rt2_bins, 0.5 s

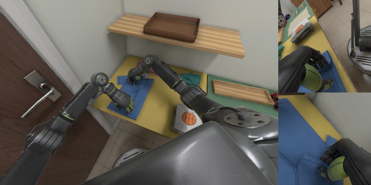R 556 -189 20, 1 0 -100, 51 86 0, 12, tips 15 32 124, 21 59 125, 4 58 125, -12 59 122, -28 59 110. L 374 -56 39, -1 0 -100, 71 70 -1, 36, tips 15 -21 124, 21 -72 125, 4 -72 125, -13 -73 121, -27 -75 110. Base. Head -23 54. Camera 90 -30 587, 54 -23 -81, -39 -92 0

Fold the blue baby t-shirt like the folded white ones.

0 127 126 127 128 128 128 255 128 133 128 128 121 128 128 122 128 128 121 128 128 121 127 128 128 128 128 128 128 159 128 128 128 128 128 128 128 128 128 128 128 128 128 128 128 128 128 128 128 128
